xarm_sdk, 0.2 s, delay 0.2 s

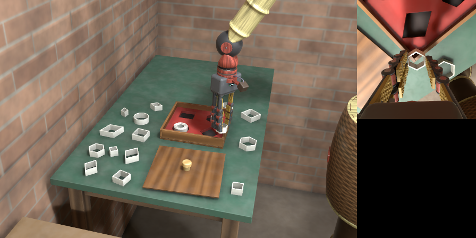R 558 40 894, 0 1 -100, -52 -85 0, 34. Base. Camera 269 1236 1601, 30 -81 -50, -93 -36 2
arm.set_servo_cartesian([557.9, 39.5, 894.4, -179.7, 0.4, -31.6])
arm.set_gripper_position(221)
base.move(0.0, 0.0, 0.0)

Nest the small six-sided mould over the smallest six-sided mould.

arm.set_servo_cartesian([600.7, -50.6, 890.6, -180.2, 0.1, -26.0])
arm.set_gripper_position(171)
